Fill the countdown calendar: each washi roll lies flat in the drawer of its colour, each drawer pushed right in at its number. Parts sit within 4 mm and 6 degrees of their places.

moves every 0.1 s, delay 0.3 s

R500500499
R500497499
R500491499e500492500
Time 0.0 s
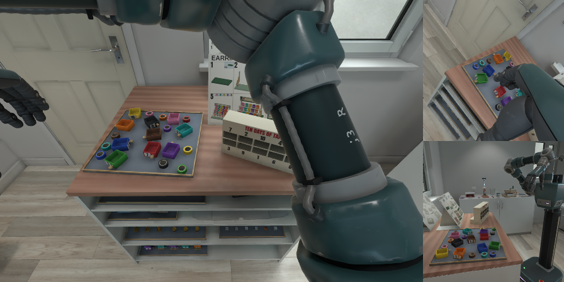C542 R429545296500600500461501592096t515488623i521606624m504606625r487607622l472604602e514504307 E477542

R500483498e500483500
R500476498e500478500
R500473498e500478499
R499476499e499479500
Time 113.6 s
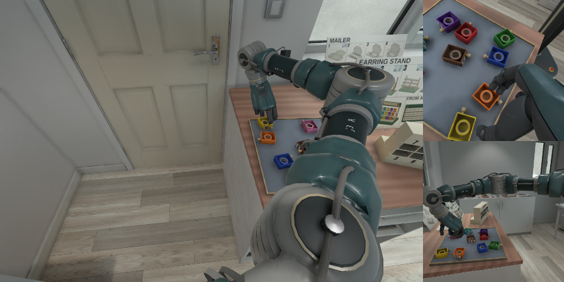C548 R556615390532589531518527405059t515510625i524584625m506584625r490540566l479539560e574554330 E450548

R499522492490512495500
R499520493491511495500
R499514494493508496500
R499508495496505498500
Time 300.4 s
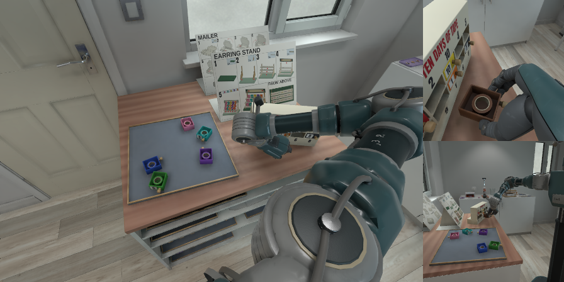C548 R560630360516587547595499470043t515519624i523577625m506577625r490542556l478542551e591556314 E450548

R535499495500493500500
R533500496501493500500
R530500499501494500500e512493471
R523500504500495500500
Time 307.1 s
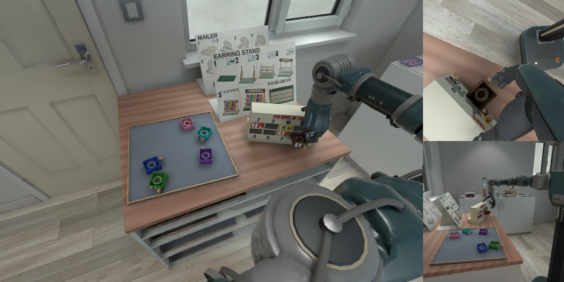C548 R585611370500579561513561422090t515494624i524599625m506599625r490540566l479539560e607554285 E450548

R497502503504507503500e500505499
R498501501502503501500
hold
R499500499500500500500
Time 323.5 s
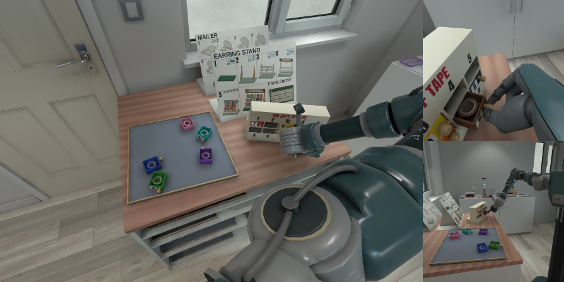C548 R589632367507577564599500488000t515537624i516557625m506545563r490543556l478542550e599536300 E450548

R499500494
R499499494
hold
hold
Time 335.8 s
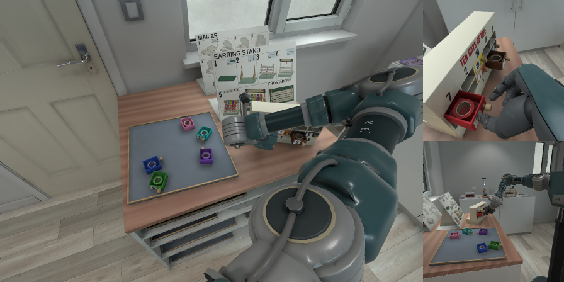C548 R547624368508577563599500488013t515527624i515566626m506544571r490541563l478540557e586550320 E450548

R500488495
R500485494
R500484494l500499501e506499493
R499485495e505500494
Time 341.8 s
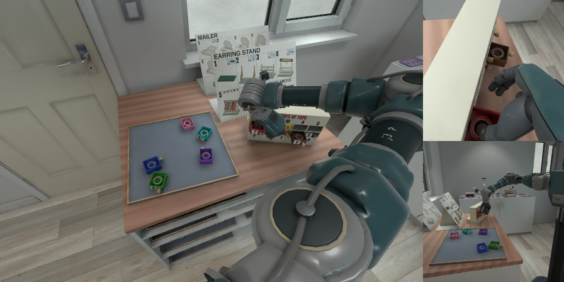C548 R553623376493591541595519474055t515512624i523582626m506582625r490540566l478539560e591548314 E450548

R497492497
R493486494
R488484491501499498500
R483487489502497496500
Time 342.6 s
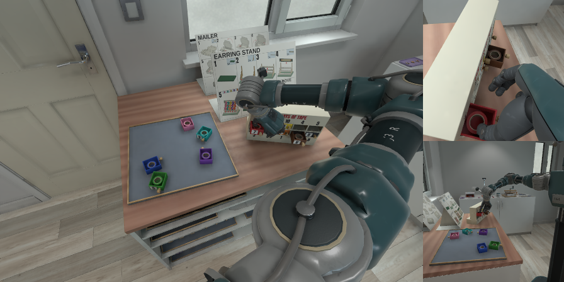C548 R550619374495591542596517476055t515512624i523582626m506582625r490540566l478539560e591548314 E450548

R478498490503495492500
R486499493502497495500
R494499496
hold
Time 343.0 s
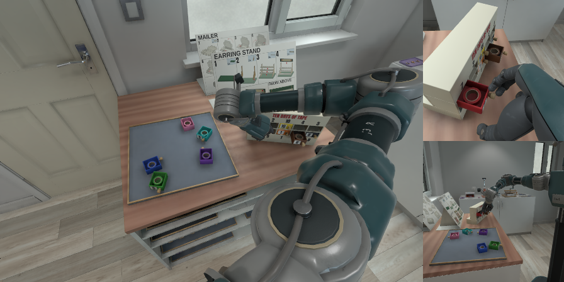C548 R538617369504588548599504485055t515512624i523582626m506582625r490541566l478539560e583551323 E450548

R500499498
hold
R501500499
R506500498
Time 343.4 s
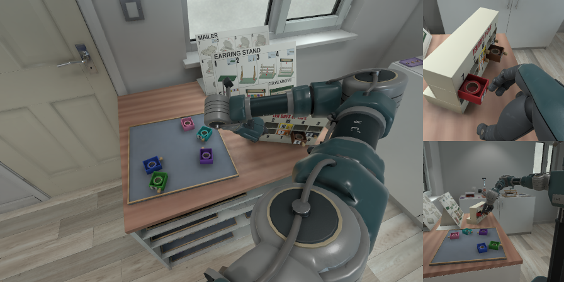C548 R534617367506587549599500488055t515512624i523582626m506582625r490540566l478539560e580553326 E450548

R515500497
R529499495e522491480
R541499493e530487470
R548499492
R551500493
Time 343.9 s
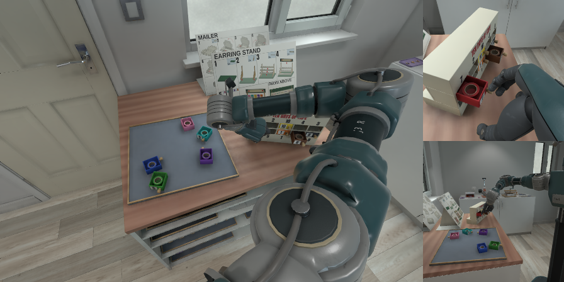C548 R537617367506587549599500488055t515512624i523582626m506582625r490540566l478539560e582552324 E450548

R552502494499503502500
R551504497498506505500
R550508500497509508500e517489466
R550511502497511509500e513495472
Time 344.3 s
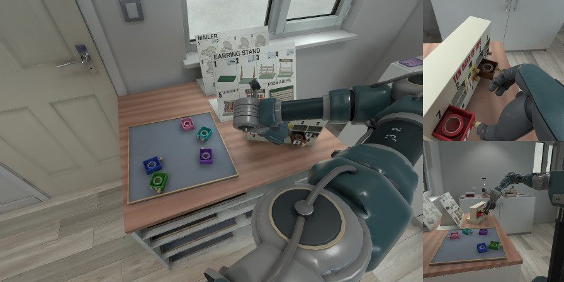C548 R556617365506587549599500488055t515512624i523582626m506582625r490540566l478539560e594546310 E450548

R548511503497513510500e511498476
R543510502497512510500e507499483
R532508502497509507500e505502489
R520505501498506504500
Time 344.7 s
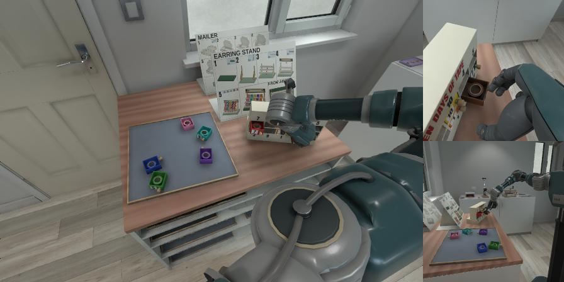C548 R577620365503589545597509476055t515512624i523582626m506582625r490540566l478539560e602540296 E450548

R508502500
hold
R498499499500500500500
hold
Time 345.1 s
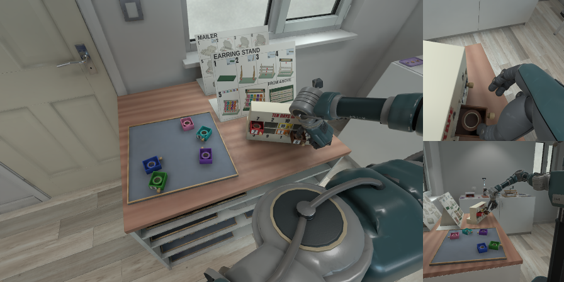C548 R591624366499591542591518463055t515512624i523582626m506582625r490540566l478539560e604540290 E450548

R499500501
R500505504
R501510508
R503512507
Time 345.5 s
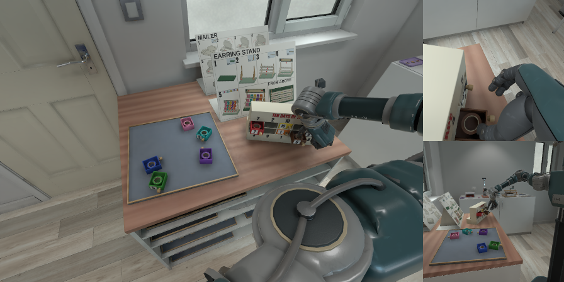C548 R592624366499591542591519462055t515512624i523582626m506582625r490540566l478539560e604540290 E450548

R503512505
R504511503
R503510503
R501506504
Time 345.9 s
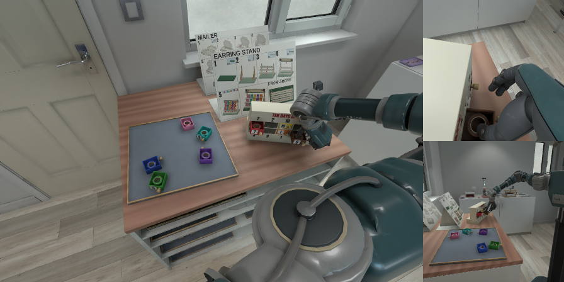C548 R593628368499591542591519462055t515512624i523582626m506582625r490540566l478539560e603541293 E450548

R498503505
R498500504
R498498502
R497494498
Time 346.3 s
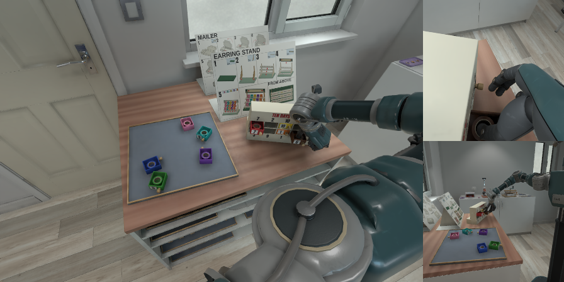C548 R594632370499591542591519462055t515512624i523582626m506582625r490540566l478539560e602542295 E450548

R495489495500499500500
R491486492501498499500
R486485490501497497500e502499495
R478489488502492493500e500498499
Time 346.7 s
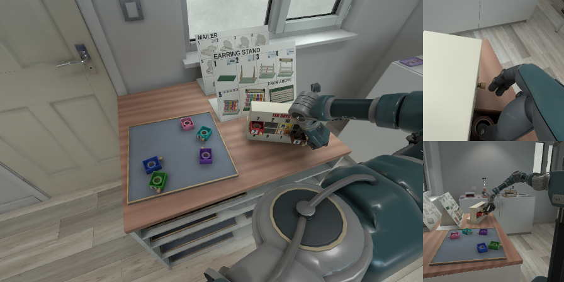C548 R593631371498591542591519462055t515512624i523582626m506582625r490541566l478539560e602542296 E450548

R471494488504488490500e498498504
R467498487504486489500
R469498488504487489500
R476498491503490491500
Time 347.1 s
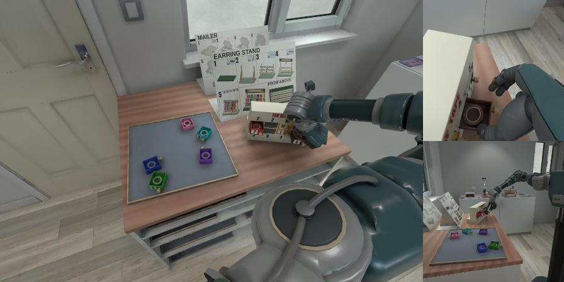C548 R587626367501590544595513471055t515512624i523582626m506582625r490541566l478539560e603541293 E450548

R485499494502494495500
R493500497501497498500
hold
R499499499
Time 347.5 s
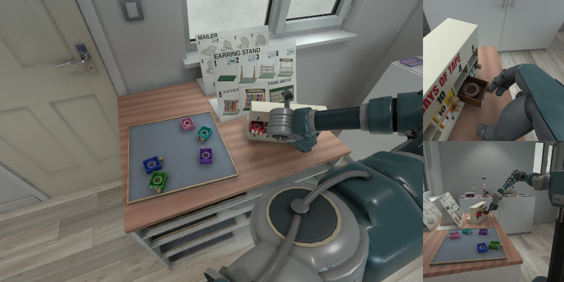C548 R576625363505587549599501487055t515512624i523582626m506582625r490540566l478539560e601540298 E450548

hold
R499499499500501500500t500497500i500503500m500503500
R500497498499503502500t500492500i500508500m500508500
R501495498498506504500t500487500i500513500m500513500
R504491497497510506500t500485500i500514500m500514500
R505489496497513509500
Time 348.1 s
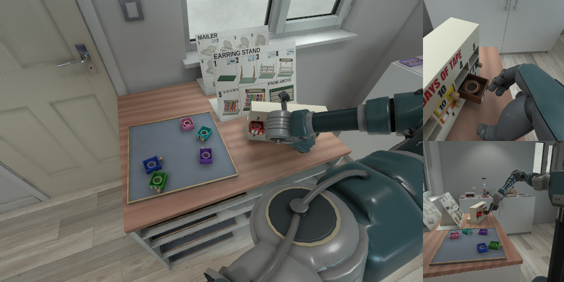C548 R575625362506587549599500488056t515511624i523582626m506582625r490541566l478539560e600540299 E450548

R506487495497515511500e507504486
R506487495497516511500t500499500e507506487
R505487496498516511500m500501500e505506490
R505487497499515511500e505504489
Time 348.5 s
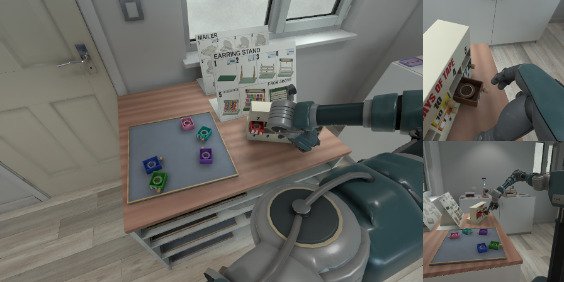C548 R577622361504589546597508475088t515495625i524598626m506598626r490540566l478539560e602540296 E450548

R506487498500515511500e505506489
R507488498501516511500
R506489500502516511500
R506489502502516511500
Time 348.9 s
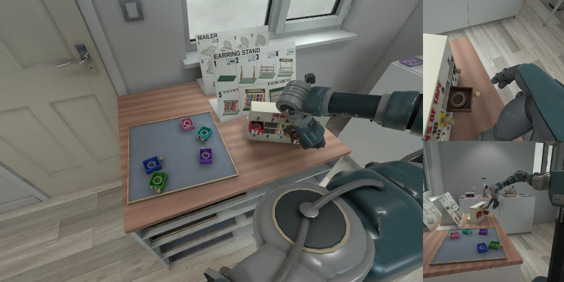C548 R579617360500591542586522454091t515494624i523599626m506599625r490541566l478539560e604542290 E450548

R505490504503515510500
R504493506504515510500
R503496508505516510500
R503498510505516510500e500511502
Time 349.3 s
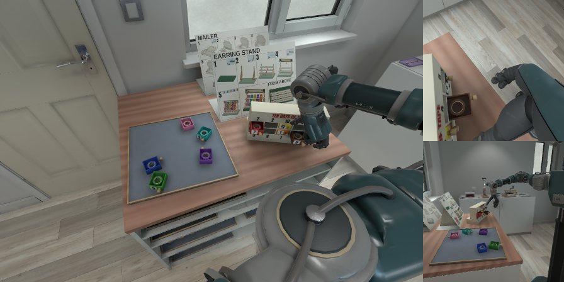C548 R582612360495589545568536436091t515494624i523599626m506599625r490540566l478539560e606544286 E450548

R502500511505516509500e500511502
R500501511506516508500e500510502
R499502510507516507500e500508501
R498504510508516507500e500508501
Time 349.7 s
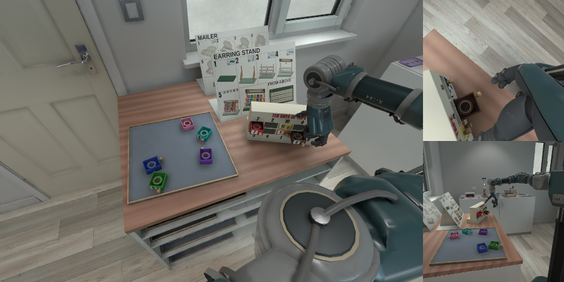C548 R584610364494585552546549425091t515494624i523599626m506599625r490540566l478539560e607547284 E450548

R498505510508516507500e501511499
R498505510508516507500
R498505509508515506500
R498505508508514505500
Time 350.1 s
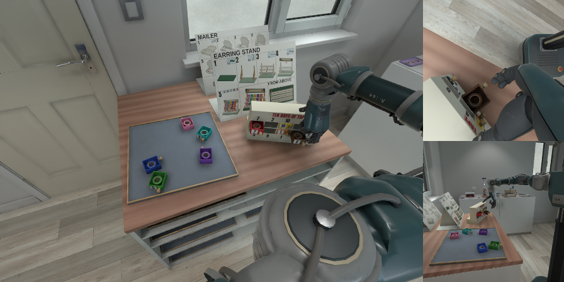C548 R584610369498579561522560423091t515494624i523599626m506599625r490540566l478539560e607550284 E450548

R497503506506511504500
R498502503504507502500
R498501502502503501500
hold
